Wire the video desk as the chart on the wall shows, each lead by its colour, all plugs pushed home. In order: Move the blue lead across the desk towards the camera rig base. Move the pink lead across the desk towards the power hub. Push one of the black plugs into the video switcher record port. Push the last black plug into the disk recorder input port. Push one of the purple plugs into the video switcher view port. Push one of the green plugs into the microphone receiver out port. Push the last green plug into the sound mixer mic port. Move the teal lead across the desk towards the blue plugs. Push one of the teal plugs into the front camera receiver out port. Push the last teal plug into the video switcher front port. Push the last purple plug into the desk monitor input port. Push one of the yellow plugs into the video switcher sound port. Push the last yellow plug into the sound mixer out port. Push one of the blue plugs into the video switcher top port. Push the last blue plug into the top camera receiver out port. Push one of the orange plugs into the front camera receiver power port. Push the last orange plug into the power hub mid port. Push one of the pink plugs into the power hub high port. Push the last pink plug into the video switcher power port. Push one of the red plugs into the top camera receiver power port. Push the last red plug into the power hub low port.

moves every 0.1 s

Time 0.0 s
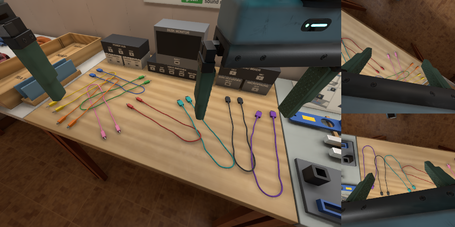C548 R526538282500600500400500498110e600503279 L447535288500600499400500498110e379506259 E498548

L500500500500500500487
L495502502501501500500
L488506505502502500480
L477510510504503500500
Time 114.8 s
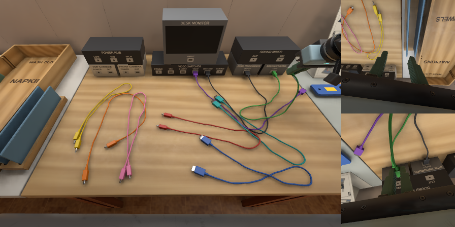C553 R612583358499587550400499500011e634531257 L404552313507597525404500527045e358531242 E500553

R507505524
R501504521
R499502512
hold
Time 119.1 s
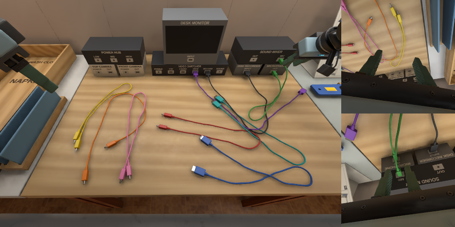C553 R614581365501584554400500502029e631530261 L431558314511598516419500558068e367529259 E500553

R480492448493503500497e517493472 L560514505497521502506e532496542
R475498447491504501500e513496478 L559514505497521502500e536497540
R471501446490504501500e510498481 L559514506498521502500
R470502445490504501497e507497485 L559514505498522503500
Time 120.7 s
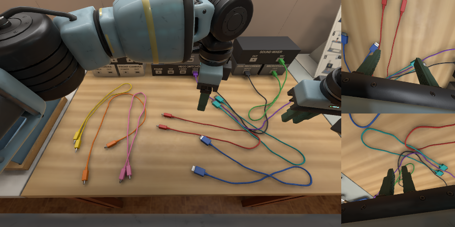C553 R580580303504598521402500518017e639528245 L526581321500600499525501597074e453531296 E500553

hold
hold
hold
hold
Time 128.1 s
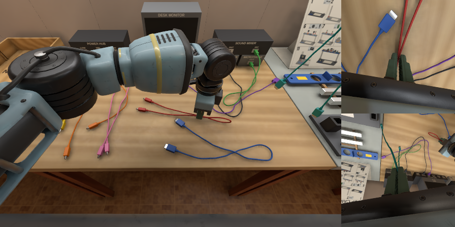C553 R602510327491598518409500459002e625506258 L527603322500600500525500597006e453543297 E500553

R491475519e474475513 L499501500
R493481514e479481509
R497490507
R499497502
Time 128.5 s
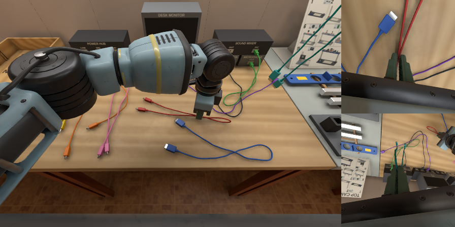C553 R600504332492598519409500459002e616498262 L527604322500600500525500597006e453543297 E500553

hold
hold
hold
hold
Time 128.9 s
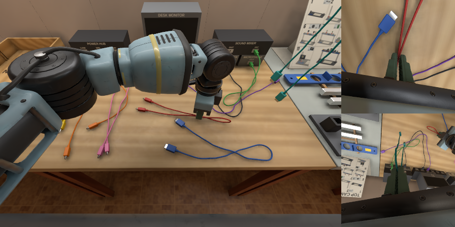C553 R599504332492598519409500459002e616498262 L527604322500600500525500597006e453543297 E500553

hold
hold
hold
hold
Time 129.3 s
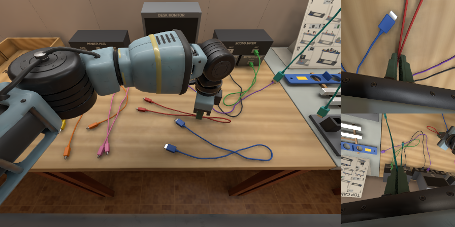C553 R599504332492598519409500459002e616498262 L527604322500600500525500597006e453543297 E500553

hold
hold
hold
hold
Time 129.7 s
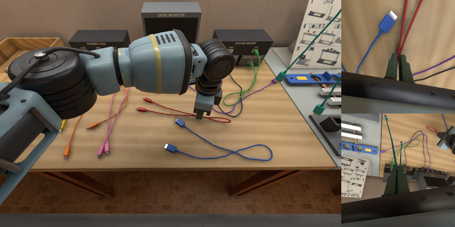C553 R599504332492598519409500459002e616498262 L527604322500600500525500597006e453543297 E500553

hold
hold
hold
hold
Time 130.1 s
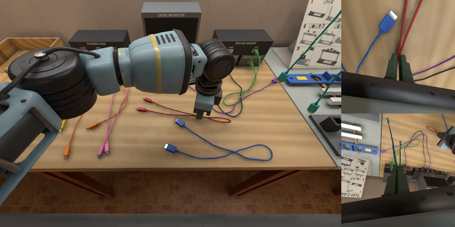C553 R599504332492598519409500459002e616498262 L527604322500600500525500597006e453543297 E500553

hold
hold
hold
hold
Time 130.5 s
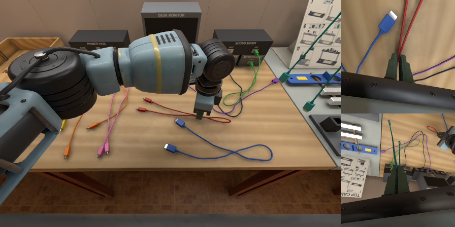C553 R599504332492598519409500459002e616498262 L527604322500600500525500597006e453543297 E500553

hold
hold
hold
hold
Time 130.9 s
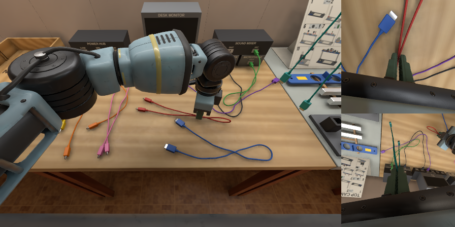C553 R599504332492598519409500459002e616498262 L527604322500600500525500597006e453543297 E500553

hold
hold
hold
hold
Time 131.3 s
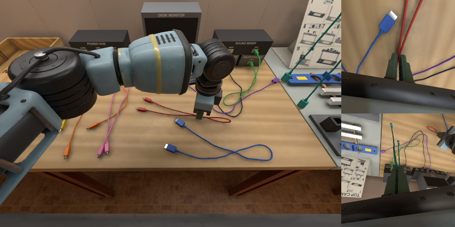C553 R599504332492598519409500459002e616498262 L527604322500600500525500597006e453543297 E500553

hold
hold
hold
hold
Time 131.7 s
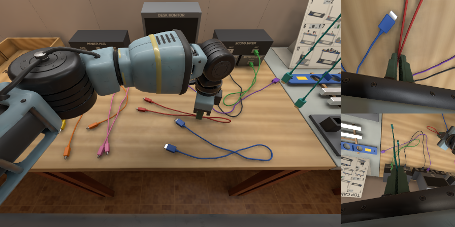C553 R599504332492598519409500459002e616498262 L527604322500600500525500597006e453543297 E500553

hold
hold
hold
hold
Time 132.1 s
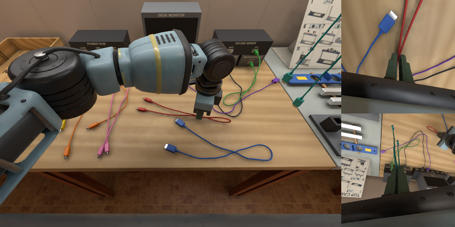C553 R599504332492598519409500459002e616498262 L527604322500600500525500597006e453543297 E500553

hold
hold
hold
hold
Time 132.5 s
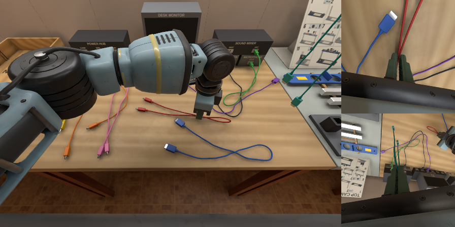C553 R599504332492598519409500459002e616498262 L527604322500600500525500597006e453543297 E500553

hold
hold
hold
hold
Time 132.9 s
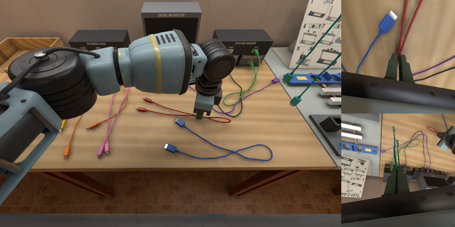C553 R599504332492598519409500459002e616498262 L527604322500600500525500597006e453543297 E500553

hold
hold
hold
hold
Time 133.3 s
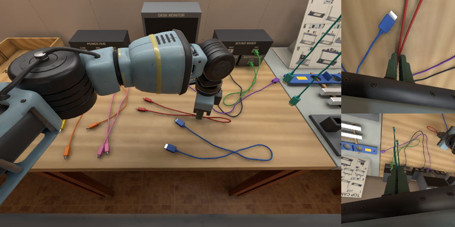C553 R599504332492598519409500459002e616498262 L527604322500600500525500597006e453543297 E500553

hold
hold
hold
hold
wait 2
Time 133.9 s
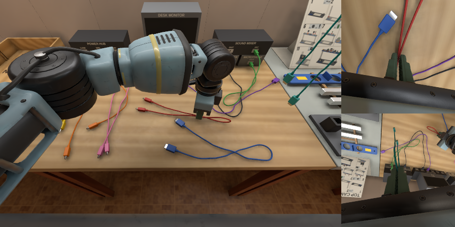C553 R599504332492598519409500459002e616498262 L527604322500600500525500597006e453543297 E500553

R489499502 L499505500
R477499504 L499509500500500500539
R464499506501500500500 L499507500
R455498507 L500501500
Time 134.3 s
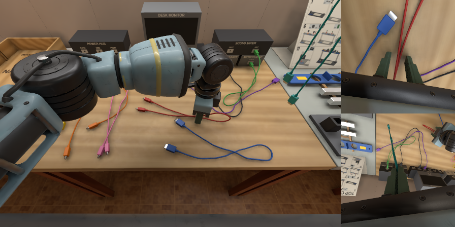C553 R588503334492598520409501459002e613497265 L526606322500600500525500597038e453544297 E500553

R451497506e479491511 L500490499
R451497507501500501500e478490510 L499479499
R452497507e476492511 L493466499500497500500
R452499508502500501500e475494512 L484458498500494499500
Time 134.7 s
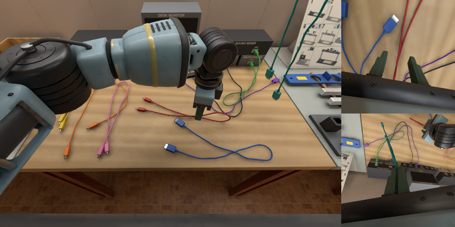C553 R566502337491597521409500459002e603493270 L524595321500600500522500597045e451540297 E500553

R452499509503500502500e476495511 L467462497499488498500
R451499510504500502500e475495511 L452470495499483497500
R452499512505500502500e475496510 L445477494499480496500
R453500513506499503500e475497509 L442481494500479496500
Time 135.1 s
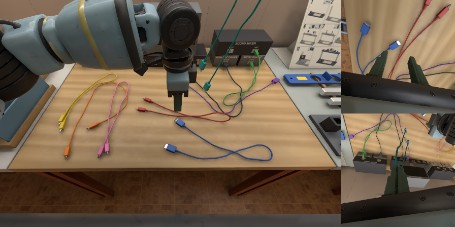C553 R548502341489596526409501459002e592491275 L507584320505600500501500600045e430533298 E500553

R455500514507500504500e475497509 L441483494500478496500
R456500514507500504500e476499508 L441483494500478497500
R455501515509500504500e478500507 L441481494500478497500
R456501517510500504500e478501507 L440482494500478497500
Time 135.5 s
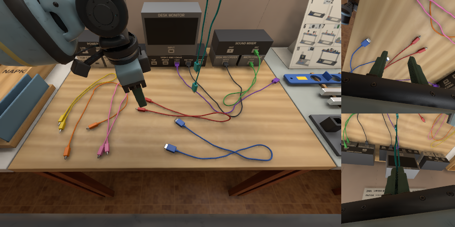C553 R526502349483591538409500459002e581491278 L478574317510599504464500593045e403530291 E500553

R457501517510500504500e477501506 L441483495501478497500
R457501517510500505500e477502506 L441482495501478497500
R457502517510500505500e477503506 L441482495501478497500
R458501517510499505500e476503505 L441482495502479497500
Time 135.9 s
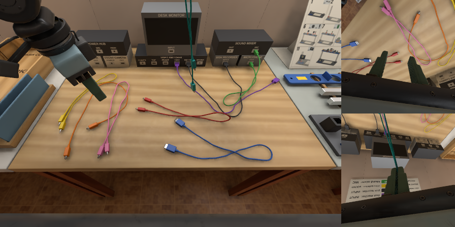C553 R507503357477583551409500459002e570492281 L452566316513599511435500576045e381529276 E500553

R461503516509500504500 L440482495503479497500
R465504515508500504500 L440483495502478498500e467500457
R469505514506500503500 L441482496502478498500e472500458
R474506513505500502500 L442482496503479498500e477502460
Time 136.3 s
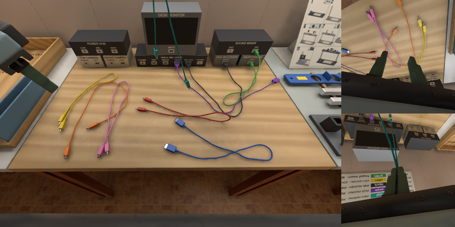C553 R494504363474577558409500459002e560494283 L429559314512598517416501555045e366529257 E500553

R477507511504500502500 L444483496503480499500e482502464
R479508510504500502500 L450485496502482500500
R482511509 L463488497502486500500
R487515507502500501500 L476493498502491500500
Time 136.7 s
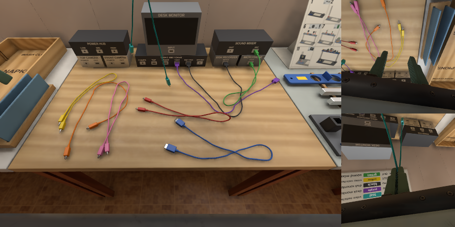C553 R484509368472573563409500459002e552497284 L406552313508597525404500529045e359531244 E500553

R495521504 L488497499501496500500
R504523499
R517522493498500499500
R527520489496500498500e534500502
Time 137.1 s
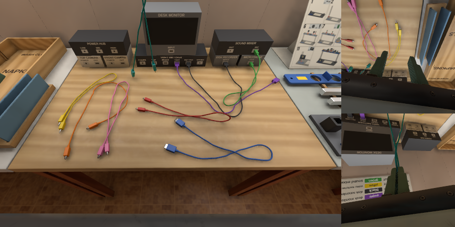C553 R487519366473573562409500459002e559500287 L404552313507597525404500527045e358531242 E500553

R533518486494500498500e537499500 L500500500
R534517485494500498500e536500499
R533519485494499497500
R531522485494500497500
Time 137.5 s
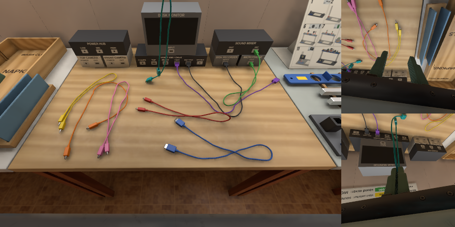C553 R502527360475579556409500459002e575500286 L404552313507597525404500527045e358531242 E500553

R525525486495500498500
R518529487496500498500
R514534487496500498500e519508499
R513536486496500498500
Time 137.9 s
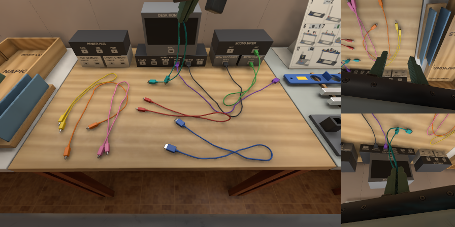C553 R510541354477583551409500459002e586504286 L404552313507597525404500527045e358531242 E500553

R516538482495500498500
R519540480493500497500
R522542478492500496500e520512497
R524543476491500496500e520511496
